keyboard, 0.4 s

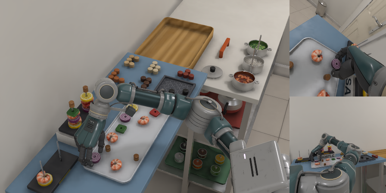R -157 939 804, -1 100 1, -50 0 -87, 46, tips 15 16 124, 24 76 125, 7 77 125, -10 40 66, -21 39 59. Base. Camera 957, 0 65 76, 100 0 0

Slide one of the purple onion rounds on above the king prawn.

> f1 x9 thumb 0 5 0 index 0 -4 0 middle 0 -5 0
